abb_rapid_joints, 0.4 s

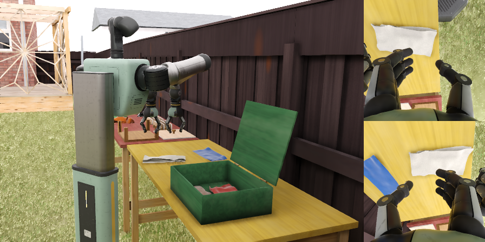R joints 104 13 -117 95 -66 11 43, 518 -44 197, 0 0 -100, -62 78 0, 48, tips 0 -34 145, 23 32 147, 0 32 147, -23 32 147. L joints 103 23 -112 117 -69 3 132, 425 79 196, -1 0 -100, -63 78 1, 48, tips 0 33 145, 23 -32 147, 0 -32 147, -23 -32 147. Torso joints 849. Base. Camera -1222 -1206 634, 83 53 -18, 54 -84 1
T_ROB_R: MoveAbsJ [104.3,12.8,-116.6,95.4,-65.6,11.4,43.3], vmax, fine, tool0;
T_ROB_R: g_MoveTo 48.3;
T_ROB_R: Set_thumb [0.0,-33.9,145.1];
T_ROB_R: Set_index [23.0,32.3,146.7];
T_ROB_R: Set_middle [0.0,32.1,146.8];
T_ROB_R: Set_ring [-23.0,32.5,146.7];
T_ROB_L: MoveAbsJ [102.8,22.5,-112.4,117.3,-69.5,2.8,132.0], vmax, fine, tool0;
T_ROB_L: g_MoveTo 47.8;
T_ROB_L: Set_thumb [0.0,33.5,144.9];
T_ROB_L: Set_index [23.0,-32.2,146.6];
T_ROB_L: Set_middle [0.0,-32.0,147.0];
T_ROB_L: Set_ring [-23.0,-32.4,146.8];
Set_torso [849.2];
Set_base [0.0,0.0,0.0];

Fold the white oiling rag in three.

T_ROB_R: MoveAbsJ [99.6,12.3,-118.8,92.1,-62.9,7.7,41.9], vmax, fine, tool0;
T_ROB_R: g_MoveTo 48.0;
T_ROB_R: Set_thumb [0.0,-33.5,145.0];
T_ROB_R: Set_index [23.0,32.5,146.7];
T_ROB_R: Set_middle [0.0,31.8,146.8];
T_ROB_R: Set_ring [-23.0,32.2,146.7];
T_ROB_L: MoveAbsJ [97.8,21.9,-115.2,114.1,-67.0,-2.0,128.3], vmax, fine, tool0;
T_ROB_L: g_MoveTo 47.6;
T_ROB_L: Set_thumb [0.0,32.5,144.9];
T_ROB_L: Set_index [23.0,-32.2,146.5];
T_ROB_L: Set_middle [0.0,-31.7,146.9];
T_ROB_L: Set_ring [-23.0,-32.4,146.7];
Set_base [0.0,0.1,0.0];
